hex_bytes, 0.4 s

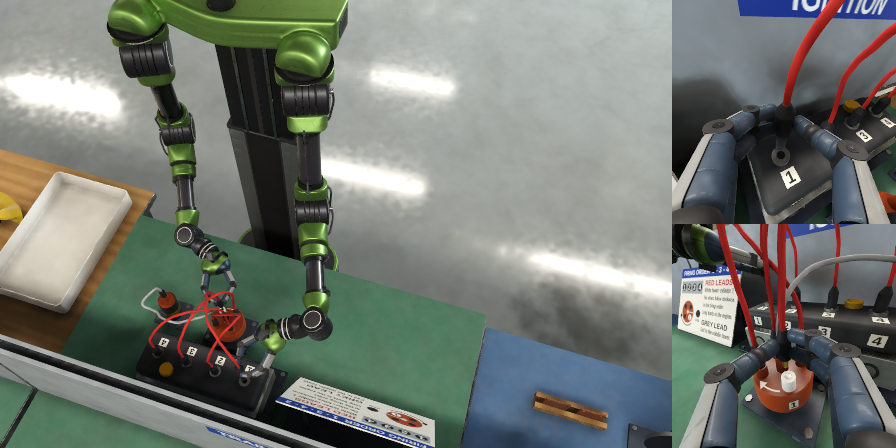R -351 1689 768, 19 10 -98, -98 -1 -19, 8, tips 0 -13 144, 12 12 146, -12 12 146. L -253 1611 530, -68 34 -65, -69 2 73, 15, tips 0 17 144, 12 -16 147, -12 -15 146. Base. Camera 1852, 0 85 52, 100 0 0

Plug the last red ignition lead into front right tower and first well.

80180C7F1800800800FFF8008008008008008008008008008068107F4800800800FFF800800800800800800800800800800800800
